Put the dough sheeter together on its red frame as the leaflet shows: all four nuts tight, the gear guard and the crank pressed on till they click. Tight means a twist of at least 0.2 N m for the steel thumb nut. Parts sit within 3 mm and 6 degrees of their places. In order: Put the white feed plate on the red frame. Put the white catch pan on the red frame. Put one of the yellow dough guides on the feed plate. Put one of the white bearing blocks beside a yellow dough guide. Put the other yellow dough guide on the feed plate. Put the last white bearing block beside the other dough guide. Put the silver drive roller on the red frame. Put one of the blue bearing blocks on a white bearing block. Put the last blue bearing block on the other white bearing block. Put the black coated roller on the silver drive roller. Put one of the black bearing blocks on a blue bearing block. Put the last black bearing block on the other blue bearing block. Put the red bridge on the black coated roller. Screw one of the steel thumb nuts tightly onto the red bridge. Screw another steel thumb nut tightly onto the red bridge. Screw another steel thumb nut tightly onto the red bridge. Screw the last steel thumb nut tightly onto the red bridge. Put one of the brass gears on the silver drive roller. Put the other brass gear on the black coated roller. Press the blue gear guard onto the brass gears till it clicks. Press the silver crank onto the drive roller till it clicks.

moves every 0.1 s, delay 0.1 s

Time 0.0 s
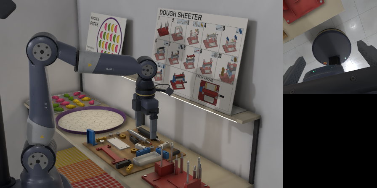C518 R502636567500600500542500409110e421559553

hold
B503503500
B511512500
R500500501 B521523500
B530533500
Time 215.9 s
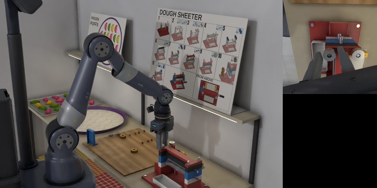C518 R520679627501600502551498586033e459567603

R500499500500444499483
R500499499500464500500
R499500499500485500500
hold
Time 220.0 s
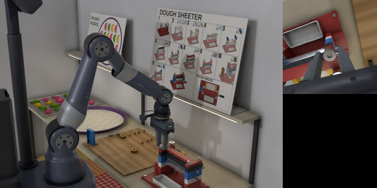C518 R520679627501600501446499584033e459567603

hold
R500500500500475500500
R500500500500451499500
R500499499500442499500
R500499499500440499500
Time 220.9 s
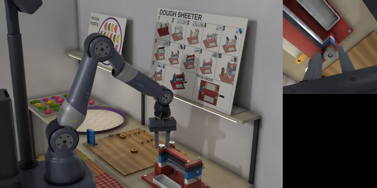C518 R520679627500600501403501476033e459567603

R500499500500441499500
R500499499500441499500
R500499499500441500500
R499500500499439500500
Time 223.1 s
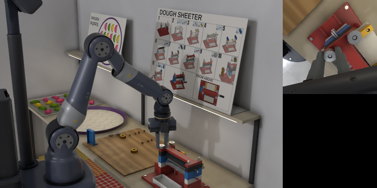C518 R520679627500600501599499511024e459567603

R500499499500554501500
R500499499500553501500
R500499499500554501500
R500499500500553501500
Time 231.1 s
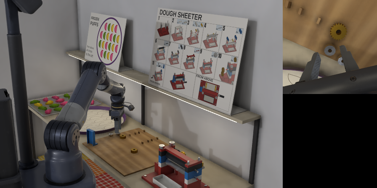C518 R465710738499600499482499402043e445608667

R499511499
hold
R500501498
R500499499501500500472
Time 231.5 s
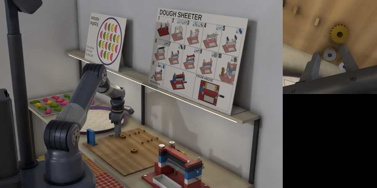C518 R465713738499600500482500402043e446610668

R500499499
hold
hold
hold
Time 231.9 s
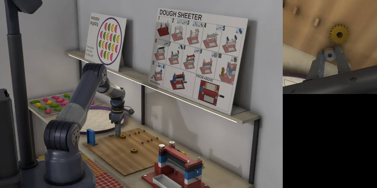C518 R465713738499600500482500402024e446610668

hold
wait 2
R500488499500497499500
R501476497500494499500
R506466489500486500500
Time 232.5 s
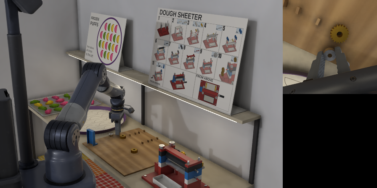C518 R465708737500600500486501401024e445607667

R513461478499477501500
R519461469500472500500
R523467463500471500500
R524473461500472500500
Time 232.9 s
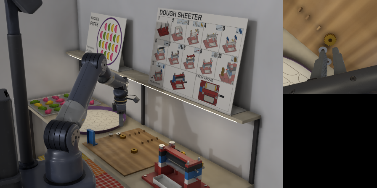C518 R472695728500600501519501402015e447596659

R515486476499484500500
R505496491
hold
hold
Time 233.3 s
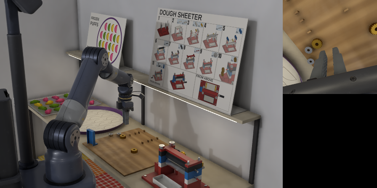C518 R477690720500600500538500408015e449588652

hold
R498497501500506500500
R496495505500512500512
R492496511500520500500
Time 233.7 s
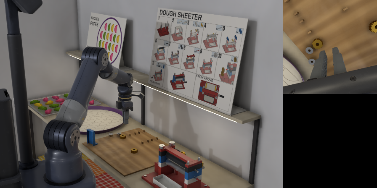C518 R476689720500600500532500405015e449589652

R488500516500527500524
R484503522501531500500
R484506524501532500500
R485508521500530500500
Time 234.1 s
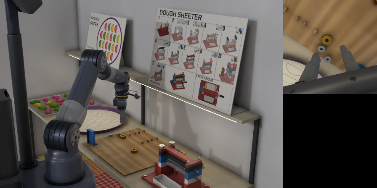C518 R471690728500600500493500400044e447592656

R488509516500525500500
R491508511501518500500
R496507506501512500500
R498504502
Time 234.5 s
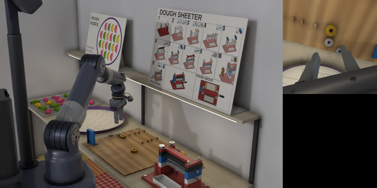C518 R467694735500600500460500408044e445598661

R499501500500502500500
hold
hold
R500507499501499500497
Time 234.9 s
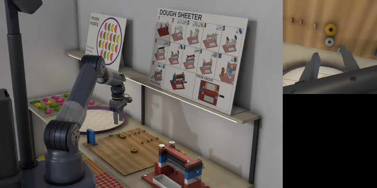C518 R466694736500600500457500410044e445599662

R500517499
R500526499500500500500
R500530499
R500527499
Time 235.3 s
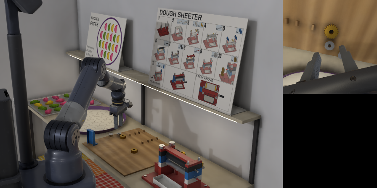C518 R466703736500600500457500409041e445602664

R500520499
R500514499
R500511499
R499506499
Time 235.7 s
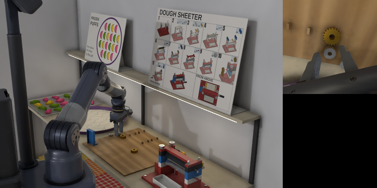C518 R466712736500600500457500409041e446607667

hold
hold
R500498499500500500474
hold
R500499499
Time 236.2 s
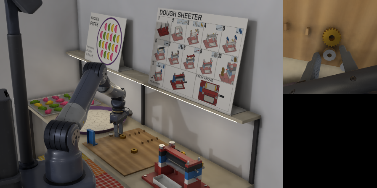C518 R466713736500600500458500409039e446608667

hold
hold
hold
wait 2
R500488499500498500500
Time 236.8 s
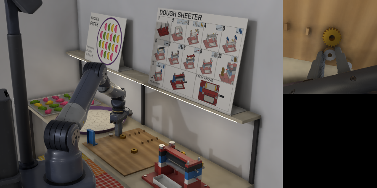C518 R466713736500600500458500409024e446608667

R501476497500493500500
R507465488501484500500
R513460479501475500500
R519462470500470500500
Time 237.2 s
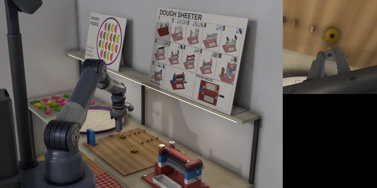C518 R468704734500600501469501405024e446602664

R523467463499468500500
R526472458499468500500
R528476455500468500500
R528480454500469500500
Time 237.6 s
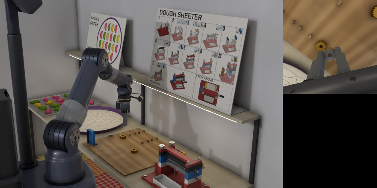C518 R477690719500600501515501401024e449588651

R529482454499469500500
R530483452499469499500
R531485451500470499500
R531486451500470500500
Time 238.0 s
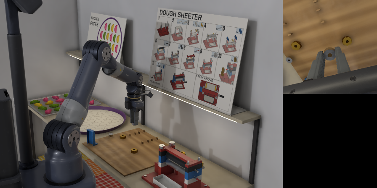C518 R490682699500600501558501418024e453578638

R532488450499469500500
R531489450499470500500
R532490450500470499500
R532491451500470499500
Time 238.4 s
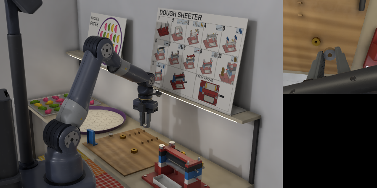C518 R504677678500600501588501452024e456573625

R532492450499470500500
R531492451499470500500
R531493451500470500500
R532493449500469499500
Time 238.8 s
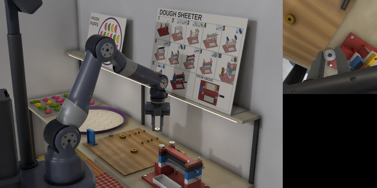C518 R518674657500600501600500494024e459570615

R532494451500470499500
R533495451500469499500
R531496452500469500500
R531496450499468500500
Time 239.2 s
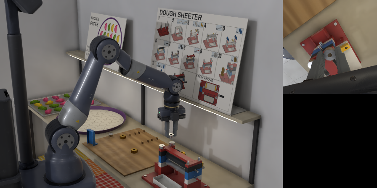C518 R532671636500600501592499539024e464570607

R531497451499469499500
R531498453500468499500
R529499456500468499500
R526500459500468499500
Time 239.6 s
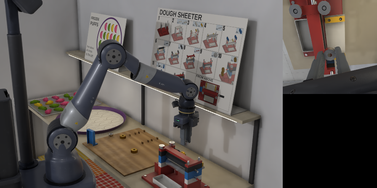C518 R546670615500600501564499576024e472573599

R520501467500472499500
R514501477499478500500
R508502486499486500500
R503501495500493500500
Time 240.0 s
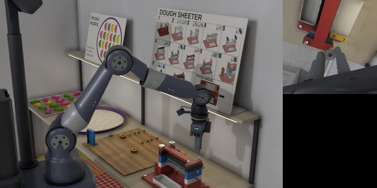C518 R555671601500600501528499596024e478577594

hold
R499499500500500499500
hold
hold
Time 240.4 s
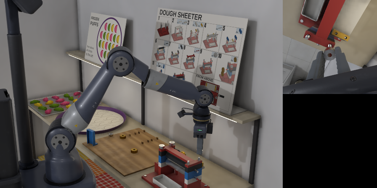C518 R556671600500600501522499597024e479578593

hold
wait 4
R499501500
R499503501
R499505501
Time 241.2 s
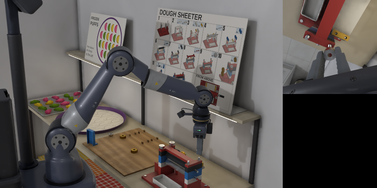C518 R556672600501600501523499597024e479578593

R498505500
R498505500
R499504500
R500505500
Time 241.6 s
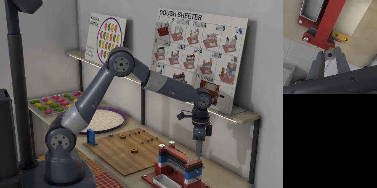C518 R556674600501600501523499597024e480578593

R500505500
R499505500
R499505500
R500499500
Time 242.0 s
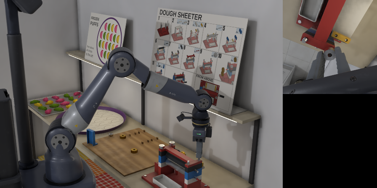C518 R556675600501600500523499597024e480579594

R499499500
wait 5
R500500500
R500501500
hold
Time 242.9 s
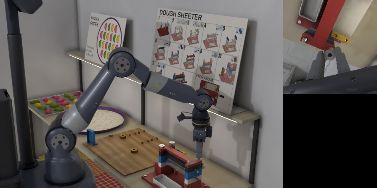C518 R556675600501600501523499597024e480579594

R499501501
R498501500
hold
R497501499
R498501498
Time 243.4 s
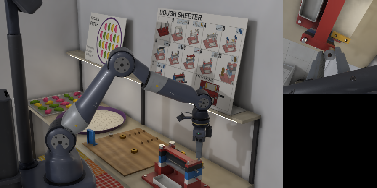C518 R556675600501600500523499597024e480579594

R499501498
R500501498
R501501498
R501501499
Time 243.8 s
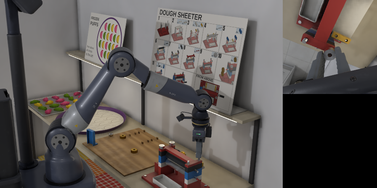C518 R556675600501600501523499597024e480579593

R501501501
hold
R499500501
R498502501
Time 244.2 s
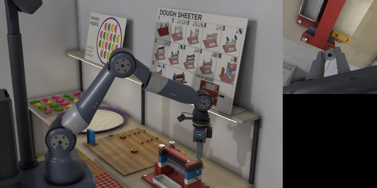C518 R556676600500600500523500597024e481579594

R498502500
R499503500
R499503500
R499503501
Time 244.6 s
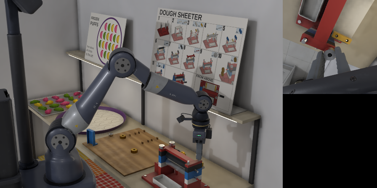C518 R556677600501600500523499597024e481579594

R499501501
hold
hold
R499501501500524500500
R499501501500549500500
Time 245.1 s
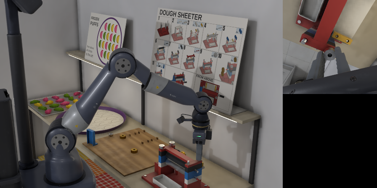C518 R556678600501600500523500597023e481579594

R499501501501558500500
R499501501501559500500
R499501501501559500500
R499501501501560500500
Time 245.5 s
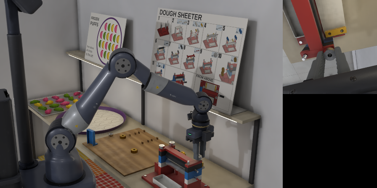C518 R556678600501600500590499543023e481579594

R499501501501560500500
R499501501500559500500
R499501501500560501500
R499501501501559500500
